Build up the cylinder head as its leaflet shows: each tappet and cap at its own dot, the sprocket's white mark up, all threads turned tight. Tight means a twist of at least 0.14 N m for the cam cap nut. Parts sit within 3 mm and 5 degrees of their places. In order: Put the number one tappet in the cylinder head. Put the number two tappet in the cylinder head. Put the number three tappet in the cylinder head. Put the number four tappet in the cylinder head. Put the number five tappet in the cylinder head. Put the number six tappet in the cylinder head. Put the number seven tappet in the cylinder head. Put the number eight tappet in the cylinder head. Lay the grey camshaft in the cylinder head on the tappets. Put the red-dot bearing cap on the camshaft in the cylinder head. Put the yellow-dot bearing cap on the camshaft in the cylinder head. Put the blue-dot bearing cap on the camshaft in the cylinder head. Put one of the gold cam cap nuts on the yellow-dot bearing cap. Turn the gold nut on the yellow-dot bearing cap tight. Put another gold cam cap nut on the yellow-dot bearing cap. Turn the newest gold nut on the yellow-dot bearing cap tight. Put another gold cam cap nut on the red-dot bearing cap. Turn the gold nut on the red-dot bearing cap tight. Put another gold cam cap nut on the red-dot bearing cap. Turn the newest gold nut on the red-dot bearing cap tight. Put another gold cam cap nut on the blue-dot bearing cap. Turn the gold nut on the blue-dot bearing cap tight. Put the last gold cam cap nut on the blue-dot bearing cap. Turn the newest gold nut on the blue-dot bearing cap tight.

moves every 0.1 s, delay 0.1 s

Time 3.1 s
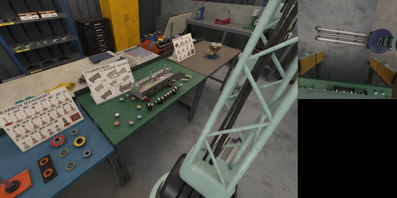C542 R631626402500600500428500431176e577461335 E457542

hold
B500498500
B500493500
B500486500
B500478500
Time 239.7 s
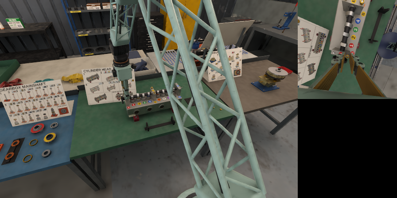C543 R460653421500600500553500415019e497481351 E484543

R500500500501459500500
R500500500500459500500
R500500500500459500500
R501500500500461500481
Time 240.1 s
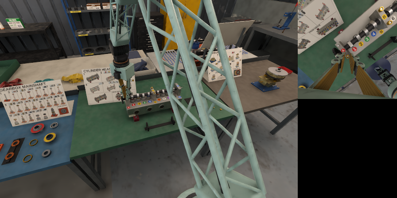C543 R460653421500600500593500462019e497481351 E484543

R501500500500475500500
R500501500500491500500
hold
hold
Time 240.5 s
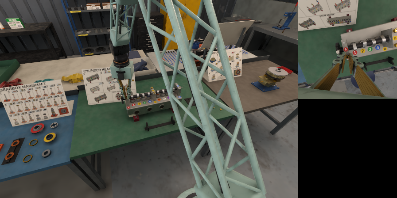C543 R460653421500600500600500492013e497481351 E484543

R500500500
R500500500500502500500
R500500500500516500500
R499500500500532500500
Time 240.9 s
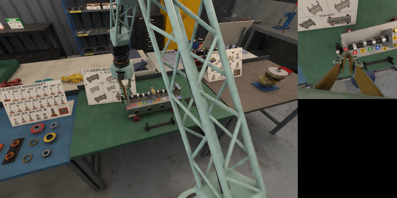C543 R460653421500600500599500488012e497481351 E484543

R499500500500539500500
R499500500500541500500
R499500500500542500500
R499500500500541500500
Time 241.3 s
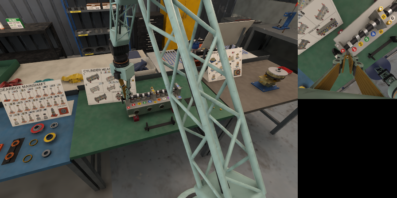C543 R460653421500600500580500441012e497481351 E484543

R499500500500541501500
R499500500500541501500
R499500500500541501500
R499500500500541500500
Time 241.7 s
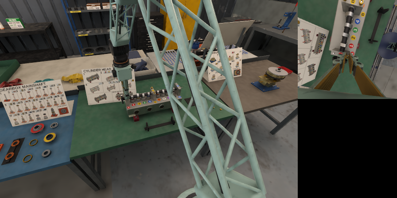C543 R460653421500600500531500405012e497481351 E484543

R499500500500541500500
R499500500500541501500
R499500500500542501500
R499500500500542501500
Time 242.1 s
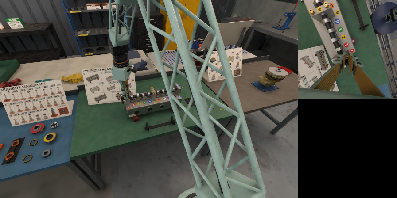C543 R460653421500600500462500407012e497481351 E484543

R499500500500541500500
R499500501500540500500
R499500501500541500500
R499500501500541501500
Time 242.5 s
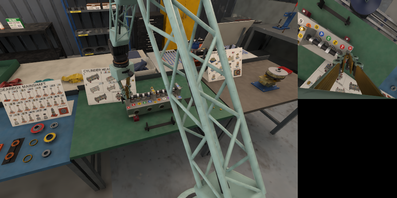C543 R460653421501600500420500440012e497481351 E484543

R499500501501541501500
R499500501501541500500
R499500501500541500500
R500500501500541501500
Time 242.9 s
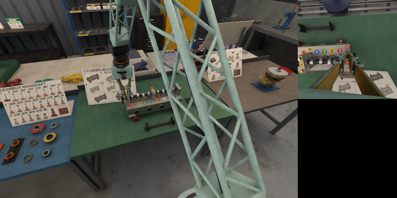C543 R460653421501600500400501498012e496481351 E484543

R500500501500541501500
R500500501500541500500
R500500501500541500500
R500500500500541500500
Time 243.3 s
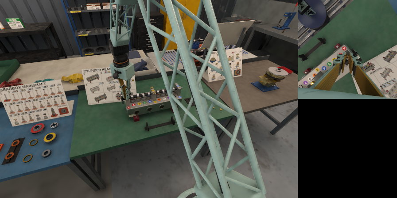C543 R460653421500600500418500557012e497481351 E484543

R500500500500541500500
R500500500500541500500
R500500500500542500500
R500500500500541500500
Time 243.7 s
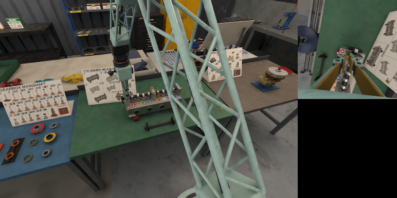C543 R460653421500600500467500594012e497481351 E484543

R500500500500541500500
R500500500500541500500
R500500500500541500500
R500500500500535500500
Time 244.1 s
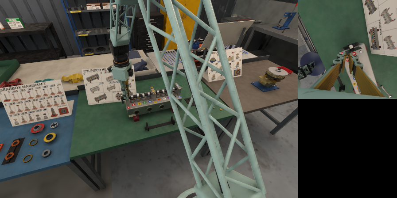C543 R460653421500600500528500596012e497481351 E484543

R500500500500519500500
hold
hold
R500500500500500500510
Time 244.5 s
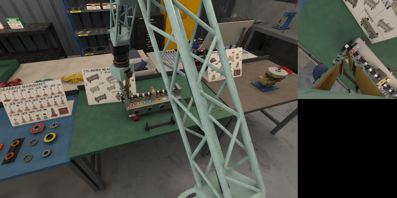C543 R460653421500600500557500582012e497481351 E484543

R500500500500500500507
hold
hold
R500500500500499500500
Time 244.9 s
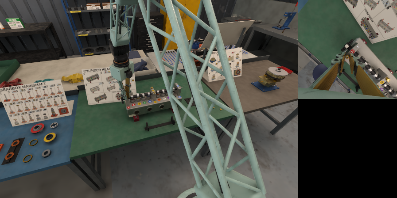C543 R460653421500600500557500582019e497481351 E484543

R500500500500486500500
R500500500500469500500
R500500500500460500500
R500500500500459500500
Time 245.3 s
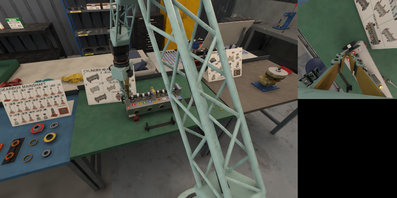C543 R460653421500600500522500597019e497481351 E484543

R500500500500459500500
R500500500500458500500
R500500500500459500500
R500500500500459500500
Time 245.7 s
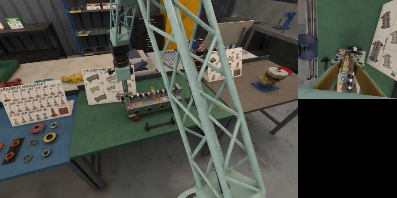C543 R460653421500600500468500595019e497481351 E484543

R500500500500459500500
R500500500500459500500
R500500500500459500500
R500500500500459500500
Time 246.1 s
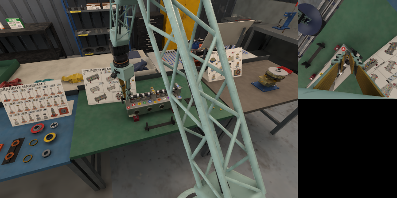C543 R460653421500600500419500559019e497481351 E484543

R500500500500459500500
R500500500500459500500
R500500500500459500500
R500500500500459500500
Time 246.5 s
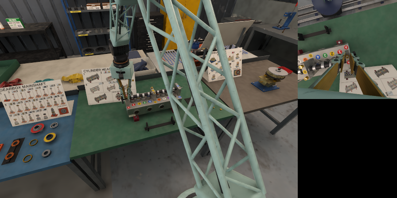C543 R460653421500600500400500493019e497481351 E484543

R500500500500459500500
R500500500500459500500
R500500500500459500500
R500500500500459500500
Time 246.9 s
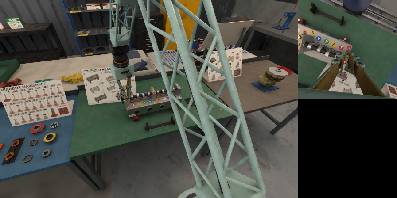C543 R460653421500600500418500442019e497481351 E484543

R500500500500459500500
R500500500500459500500
R500500500500459500500
R500500500500459500500
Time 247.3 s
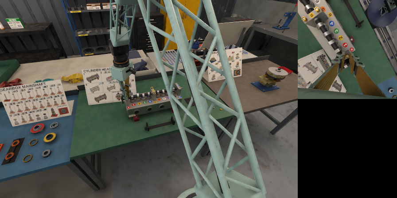C543 R460653421500600500467500405019e497481351 E484543

R500500500500459500500
R500500500500459500500
R500500500500459500500
R500500500500459500500
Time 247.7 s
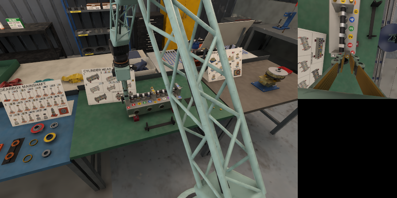C543 R460653421500600500536500407019e497481351 E484543

R500500500500459500500
R500500500500459500500
R500500500500459500500
R500500500500459500500
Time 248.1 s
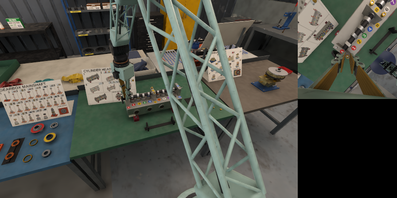C543 R460653421500600500579500439019e497481351 E484543

R500500500500459500500
R500500500500464500481
R500500500500479500500
hold
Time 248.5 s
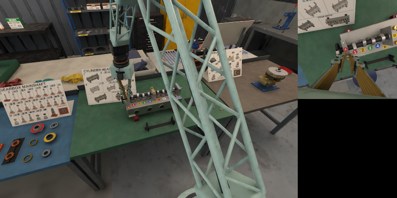C543 R460653421500600500600500490016e497481351 E484543

hold
hold
hold
R500500500500506500500
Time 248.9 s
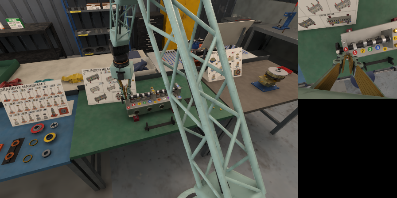C543 R460653421500600500600500492012e497481351 E484543

R500500500500521500500
R500500500500535500500
R499500500500541500500
R499500500500541500500
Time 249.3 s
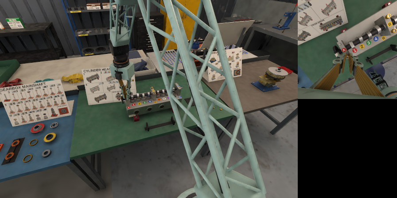C543 R460653421500600500590500457012e497481351 E484543

R500500500500541500500
R500500500500541500500
R500500500500541500500
R499500500500541500500
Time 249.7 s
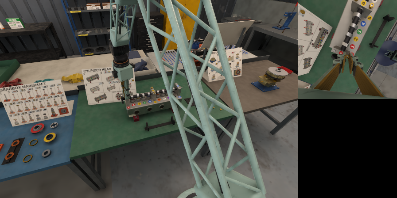C543 R460653421500600500548500412012e497481351 E484543

R499500500500541500500
R500500500500541500500
R500500500500541500500
R500500500500541500500
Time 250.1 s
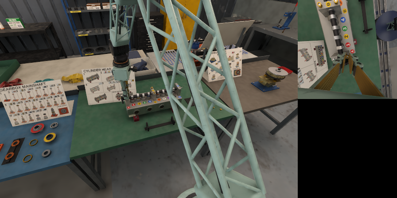C543 R460653421500600500480500402012e497481351 E484543

R500500500501541500500
R500500500501541500500
R500500500500541500500
R500500500500541500500
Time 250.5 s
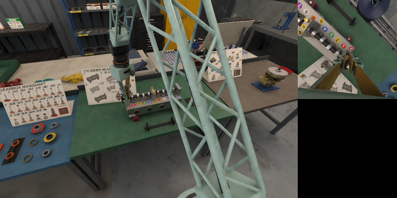C543 R460653421500600500426500432012e497481351 E484543

R500500500500541500500
R500500500500541501500
R500500500500541500500
R500500500500541500500
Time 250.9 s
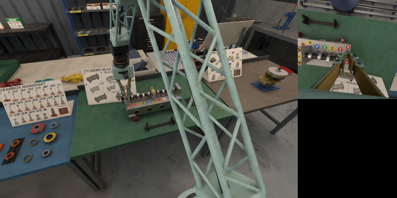C543 R460654421500600500402500480012e497481351 E484543

R499500500500541500500
R500500500500541500500
R500500500500541500500
R500500500500541500500
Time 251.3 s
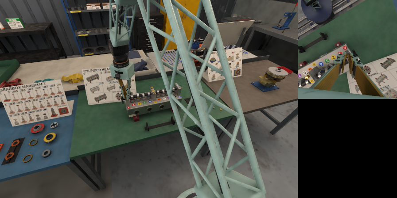C543 R460654421500600500409500541012e496481351 E484543

R500500500500541500500
R500500500500541500500
R500500500500541500500
R499500500500541500500
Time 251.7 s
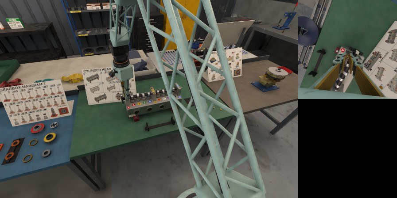C543 R460654421500600500457500590012e497481351 E484543

R499500500500541500500
R500500500500541500500
R500500500500541500500
R500500500500541500500
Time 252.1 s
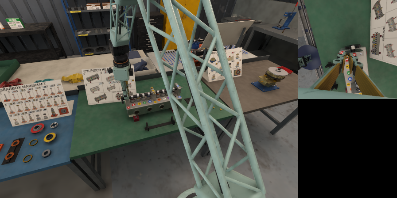C543 R460654421500600499510500600012e497481351 E484543

R499500500500541500500
R499500500500530500500
R499500500500513500500
R500500500500503500500
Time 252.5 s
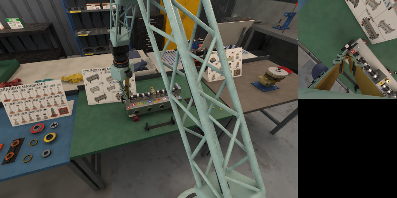C543 R460654421500600500557500582012e497481351 E484543

hold
R500500500500500500510
R499500500500500500507
hold
hold
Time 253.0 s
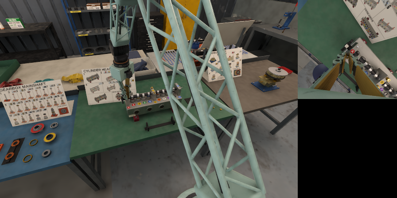C543 R460654421500600499558500582018e496481351 E484543

hold
R501500500500489500500
R500500500500472500500
R500500500500461500500
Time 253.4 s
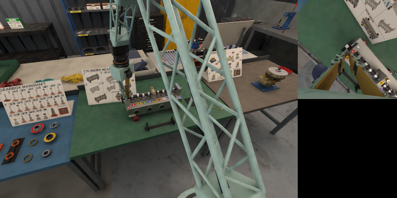C543 R460654421500600500547500588019e496481351 E484543

R500500500500459500500
R500500500500459500500
R500500500500458500500
R500500500500458500500
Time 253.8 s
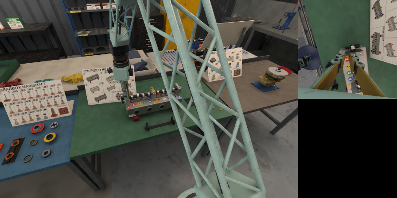C543 R460654421500600500495500600019e496481351 E484543

R500500500500459500500
R500500500500459500500
R500500500500459500500
R500500500500459500500
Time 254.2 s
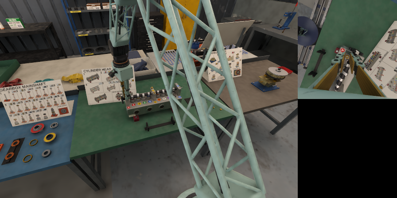C543 R460654421500600500437500578019e496481351 E484543

R500500500500460500500
R500500500500459500500
R501500500500459500500
R501500500500459500500
